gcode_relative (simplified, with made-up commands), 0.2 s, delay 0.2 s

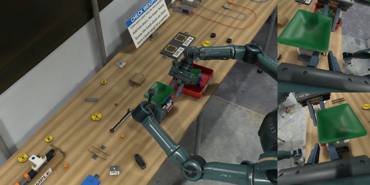R 578 -86 112, 11 76 -64, 99 -15 0, 26. L 592 15 107, -11 -76 -65, -99 15 0, 26. Base. Camera 148 1003 1395, 33 -59 -73, -90 -44 -6

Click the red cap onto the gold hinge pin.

T1 G91 G1 X-11.9 Y-18.5 Z28.4 A0.0 B0.1 C-0.2 S46.2
T2 G91 G1 X-5.1 Y20.7 Z28.4 A0.0 B0.0 C0.0 S45.5
